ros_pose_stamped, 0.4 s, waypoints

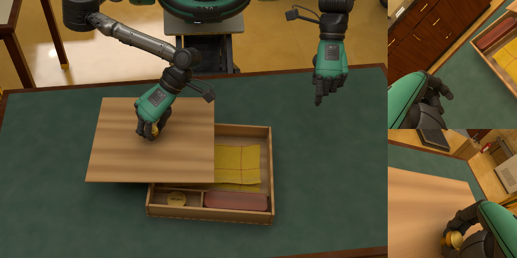R 595 -168 119, -7 -10 -99, 64 -77 4, 9, tips 15 36 123, 24 61 125, 6 59 124, -10 43 56, -22 42 51. L 543 253 196, -1 1 -100, -99 14 1, 38, tips 15 -10 124, 15 -83 125, 6 -43 74, -10 -41 66, -21 -39 60. Base. Camera 1313 -103 1008, -63 3 -78, 5 100 0
right_pose: {position: {x: 0.5954, y: -0.1680, z: 0.1193}, orientation: {x: 0.940, y: 0.336, z: -0.048, w: 0.038}}
right_gripper: {position: 0.0090}
right_thumb: {thumb_x: 0.0151, thumb_y: 0.0358, thumb_z: 0.1228}
right_index: {index_x: 0.0239, index_y: 0.0606, index_z: 0.1248}
right_middle: {middle_x: 0.0064, middle_y: 0.0590, middle_z: 0.1242}
right_ring: {ring_x: -0.0100, ring_y: 0.0431, ring_z: 0.0563}
right_little: {little_x: -0.0218, little_y: 0.0415, little_z: 0.0507}
left_pose: {position: {x: 0.5427, y: 0.2532, z: 0.1955}, orientation: {x: -0.658, y: 0.753, z: 0.007, w: 0.001}}
left_gripper: {position: 0.0383}
left_thumb: {thumb_x: 0.0148, thumb_y: -0.0100, thumb_z: 0.1244}
left_index: {index_x: 0.0150, index_y: -0.0834, index_z: 0.1254}
left_middle: {middle_x: 0.0062, middle_y: -0.0431, middle_z: 0.0741}
left_ring: {ring_x: -0.0096, ring_y: -0.0407, ring_z: 0.0657}
left_little: {little_x: -0.0211, little_y: -0.0389, little_z: 0.0596}
base: {forward: 0.0000, left: 0.0000, turn_left: 0.000}

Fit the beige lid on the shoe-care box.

right_pose: {position: {x: 0.6470, y: -0.0480, z: 0.1148}, orientation: {x: 0.945, y: 0.321, z: -0.042, w: 0.042}}
right_gripper: {position: 0.0000}
right_thumb: {thumb_x: 0.0164, thumb_y: 0.0495, thumb_z: 0.1179}
right_index: {index_x: 0.0216, index_y: 0.0498, index_z: 0.1209}
right_middle: {middle_x: 0.0063, middle_y: 0.0538, middle_z: 0.1215}
right_ring: {ring_x: -0.0101, ring_y: 0.0433, ring_z: 0.0562}
right_little: {little_x: -0.0213, little_y: 0.0411, little_z: 0.0509}
left_pose: {position: {x: 0.5423, y: 0.2530, z: 0.1956}, orientation: {x: -0.657, y: 0.753, z: 0.006, w: 0.001}}
left_gripper: {position: 0.0382}
left_thumb: {thumb_x: 0.0147, thumb_y: -0.0099, thumb_z: 0.1244}
left_index: {index_x: 0.0150, index_y: -0.0836, index_z: 0.1254}
left_middle: {middle_x: 0.0062, middle_y: -0.0432, middle_z: 0.0742}
left_little: {little_x: -0.0209, little_y: -0.0389, little_z: 0.0598}
base: {forward: 0.0000, left: -0.0001, turn_left: 0.000}
